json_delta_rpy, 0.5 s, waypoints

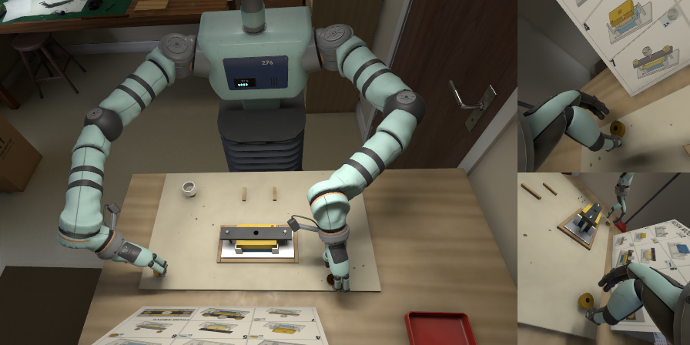R 648 -254 944, -1 1 -100, 34 94 0, 40, tips 13 13 104, 20 66 105, 5 66 105. L 666 182 936, -1 0 -100, -94 -33 1, 39, tips 12 -13 105, 20 -65 105, 6 -65 106. Base. Camera 907 63 1683, -59 -7 -81, -2 100 -7

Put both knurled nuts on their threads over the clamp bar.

{"right": {"position": {"x": 0.0, "y": 1.2, "z": -9.8}, "rotation": {"roll": -0.2, "pitch": -0.2, "yaw": -0.1}, "thumb": {"thumb_x": -0.1, "thumb_y": 0.2, "thumb_z": 0.0}, "index": {"index_x": 0.0, "index_y": -0.1, "index_z": 0.0}, "middle": {"middle_x": 0.0, "middle_y": -0.2, "middle_z": 0.0}}, "left": {"position": {"x": -0.2, "y": 0.1, "z": -0.3}, "rotation": {"roll": 0.0, "pitch": 0.1, "yaw": 0.0}, "thumb": {"thumb_x": 0.1, "thumb_y": 0.2, "thumb_z": 0.0}}, "base": {"forward": 0.1, "left": 0.1, "turn_left": 0.0}}
